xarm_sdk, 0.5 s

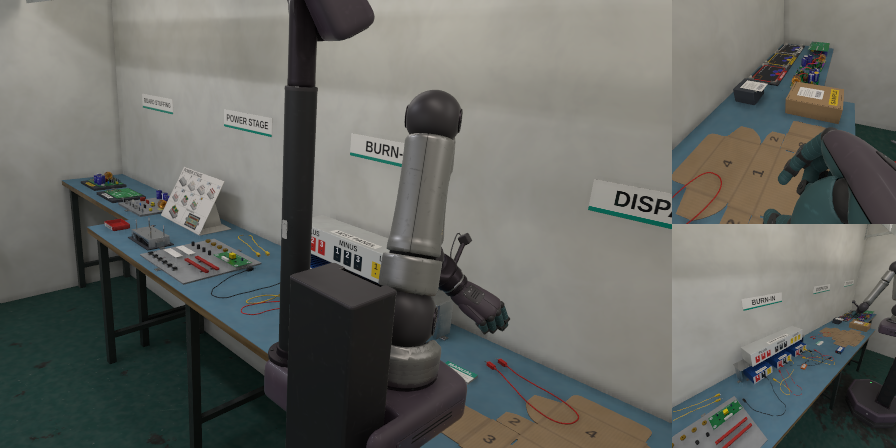R 434 29 324, 57 1 -82, 1 -100 0, 15, tips 15 26 124, 15 68 125, 6 44 74, -10 40 66, -21 39 59. Base. Camera -613 -513 887, 66 69 -29, 73 -68 5
arm.set_servo_cartesian([433.5, 28.7, 323.7, -180.0, -35.0, 0.7])
arm.set_gripper_position(135)
arm.move_thumb(15.1, 25.6, 124.1)
arm.move_index(15.4, 68.0, 125.2)
arm.move_middle(6.0, 43.7, 74.0)
arm.move_ring(-9.8, 40.2, 65.8)
arm.move_little(-21.4, 38.8, 59.3)
base.move(0.0, 0.0, 0.0)

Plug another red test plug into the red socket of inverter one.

arm.set_servo_cartesian([435.9, 29.5, 322.8, -180.1, -34.9, 0.7])
arm.set_gripper_position(136)
arm.move_thumb(15.1, 25.7, 124.1)
arm.move_index(15.2, 67.5, 125.1)
arm.move_middle(5.9, 43.9, 74.3)
arm.move_ring(-10.2, 40.7, 66.0)
arm.move_little(-21.2, 38.9, 59.4)
base.move(100.4, 1.4, 0.0)
